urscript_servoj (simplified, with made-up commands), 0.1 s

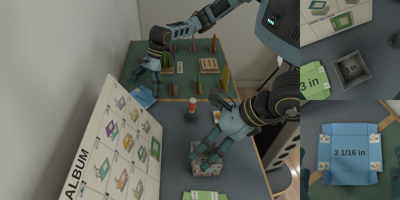R joints 23 38 -32 105 45 -70 90, 540 -164 54, 45 32 -83, 57 -82 0, 112, tips 19 -71 128, 19 70 129, -19 71 129, -19 -71 128. L joints 9 53 -7 135 63 -82 93, 438 199 173, 44 -37 -82, -65 -76 -1, 112, tips 19 94 113, 19 -93 114, -19 -93 114, -19 93 114. Torso joints 697. Base. Camera 611 460 600, -10 -70 -71, -97 22 -8
right: servoj([0.4078, 0.6552, -0.5534, 1.8349, 0.7811, -1.2163, 1.5749])
right: rq_move(0)
right: set_thumb([0.019, -0.071, 0.128])
right: set_index([0.019, 0.070, 0.129])
right: set_middle([-0.019, 0.071, 0.129])
right: set_ring([-0.019, -0.071, 0.128])
left: servoj([0.1560, 0.9328, -0.1230, 2.3555, 1.0930, -1.4336, 1.6250])
left: rq_move(0)
left: set_thumb([0.019, 0.094, 0.113])
left: set_index([0.019, -0.093, 0.114])
left: set_middle([-0.019, -0.093, 0.114])
left: set_ring([-0.019, 0.093, 0.114])
set_torso([0.697])
set_base([0.000, 0.000, 0.0000])

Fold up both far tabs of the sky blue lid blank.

right: servoj([0.6910, 0.4408, -0.6741, 1.5202, 0.7516, -1.4105, 1.5559])
right: set_index([0.019, 0.071, 0.129])
right: set_ring([-0.019, -0.071, 0.129])
left: servoj([0.1567, 0.9325, -0.1233, 2.3531, 1.0940, -1.4331, 1.6233])
left: set_index([0.019, -0.094, 0.113])
left: set_middle([-0.019, -0.094, 0.113])
left: set_ring([-0.019, 0.094, 0.113])
